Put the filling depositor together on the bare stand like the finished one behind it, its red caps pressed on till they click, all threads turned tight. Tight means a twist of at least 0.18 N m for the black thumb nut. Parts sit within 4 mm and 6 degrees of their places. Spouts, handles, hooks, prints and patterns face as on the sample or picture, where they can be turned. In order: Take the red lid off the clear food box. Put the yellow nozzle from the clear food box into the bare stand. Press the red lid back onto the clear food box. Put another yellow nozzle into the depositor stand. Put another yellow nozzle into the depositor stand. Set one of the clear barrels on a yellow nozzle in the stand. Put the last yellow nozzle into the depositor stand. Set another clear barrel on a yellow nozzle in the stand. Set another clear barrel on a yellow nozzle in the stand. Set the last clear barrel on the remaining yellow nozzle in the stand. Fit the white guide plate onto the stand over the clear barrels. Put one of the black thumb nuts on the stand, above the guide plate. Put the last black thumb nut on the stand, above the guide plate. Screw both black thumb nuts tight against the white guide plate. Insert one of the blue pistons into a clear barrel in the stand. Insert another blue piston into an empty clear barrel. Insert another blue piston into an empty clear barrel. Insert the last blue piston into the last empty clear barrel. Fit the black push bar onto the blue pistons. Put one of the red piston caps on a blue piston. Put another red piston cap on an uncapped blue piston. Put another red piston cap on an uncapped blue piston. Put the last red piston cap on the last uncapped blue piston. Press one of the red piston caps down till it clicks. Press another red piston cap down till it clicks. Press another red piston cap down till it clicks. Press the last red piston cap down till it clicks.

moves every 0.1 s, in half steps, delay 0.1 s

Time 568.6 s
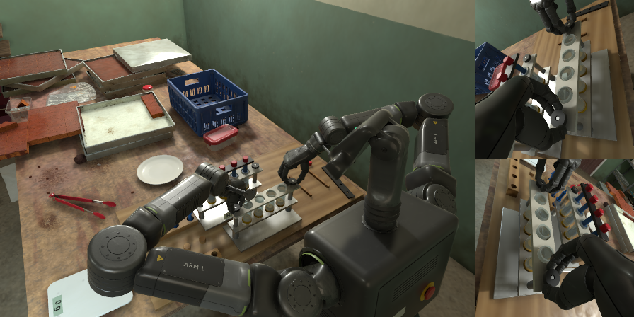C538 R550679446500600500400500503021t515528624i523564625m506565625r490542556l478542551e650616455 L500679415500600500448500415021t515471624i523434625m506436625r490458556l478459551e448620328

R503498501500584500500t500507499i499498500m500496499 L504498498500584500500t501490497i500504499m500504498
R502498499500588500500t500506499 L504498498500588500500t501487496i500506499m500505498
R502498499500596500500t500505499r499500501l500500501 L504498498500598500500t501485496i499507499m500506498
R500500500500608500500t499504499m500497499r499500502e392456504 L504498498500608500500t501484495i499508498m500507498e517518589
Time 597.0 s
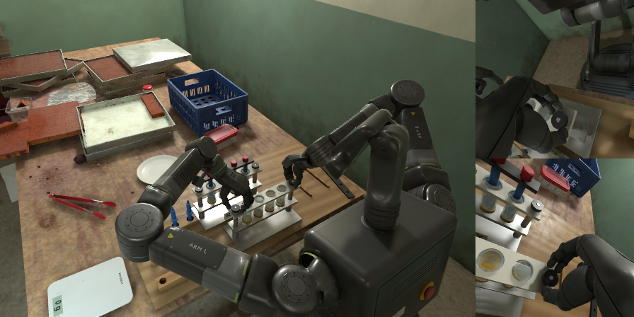C538 R550679446500600500464500593027t515526624i524568625m507567625r490540566l479539560e627608457 L500679415500600500401500515028t516475624i524433625m507432625r490460566l478461559e450630351

Rt501517495i499492498m499493497r500500498l500500498 L501500497t501490498i499506499m500505499r500499499l501500499
Rt503529489i498487495m499487494r500500497l500500497 Lt502478494i499511497m499510496r500500497l501500497
Rt504536484i498484494m499483492r500500497 Lt504466487i498517494m499515493r500500497
R500498500500512500500t504538481i497483493m499482491r500500497l501501497 L502498499500512500500t506459480i497521491m499517491r500500497l501500497
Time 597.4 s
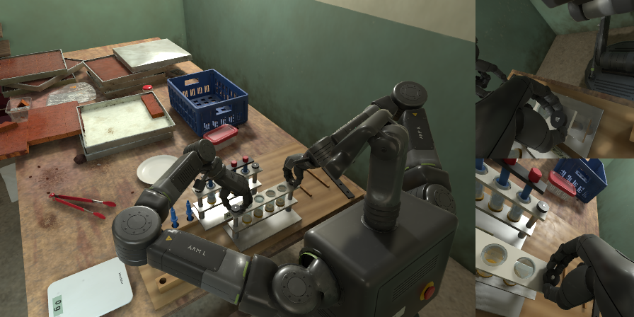C538 R550680446500600500459500591020t516529624i524563624m506564624r490540564l479539558e628609457 L500680415500600500401500510021t515473624i523436625m506436625r490460565l479461558e450630349

R501498502500552500500t505540480i497482493m499481491r500500497e440480492 L502498499498550501500r500500497
R501498502500592500500r500500497l501501498 L503498497498592501500t506459480i496524490m499519491r500500497l500500498
R503498503501616497500t506539480r500500497l500500498e387480482 L503498497500616500500r500500497l500500498e545500592
R504498500501612497500t510540479i498485494m499479490l500500498 L502498495500612500500m500516493r500500497l500500498
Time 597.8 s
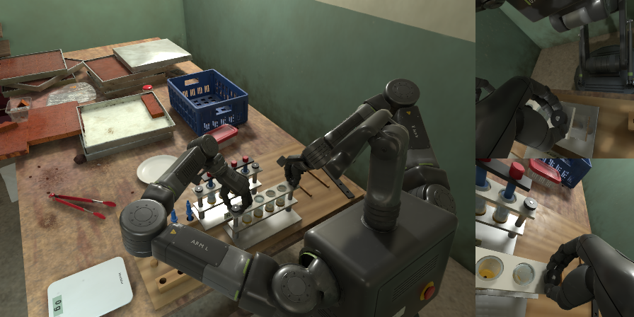C538 R549680446499600499488501599018t511530624i523561624m506565624r490540561l479540555e619606456 L500680415500600500408500539018t519470623i521435625m505439623r490460561l479461555e453631357

R508498499502574499500t514538481i497487495m499480491r500501497l500500498 L500498496499572503500t497461480i502527489r500499497l500499498
R510498498502532499500t517536483i497489496l500501498 L499498494499530503500t491464482i504526490m502511494
Rt519534484i497491496m499481491 L497498493t487466483i505525491m502509495l500499499
Rt519533485i497492496m499483492r499501499l500501499 Lt485468484i503524491m501508495r499499499l500499499
